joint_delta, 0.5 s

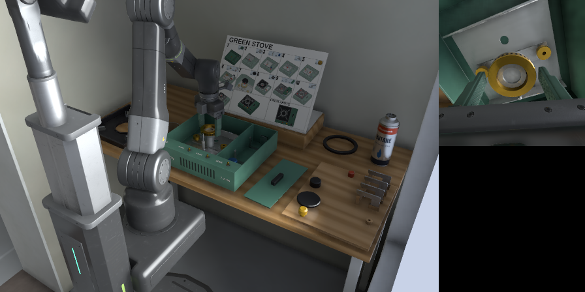R joints -16 26 103 0 51 32, 453 43 92, -1 0 -100, -28 -96 0, 79. Torso joints 374. Base. Camera -581 -654 829, 71 45 -55, 53 -85 -1

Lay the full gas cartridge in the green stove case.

R526462492528515504500
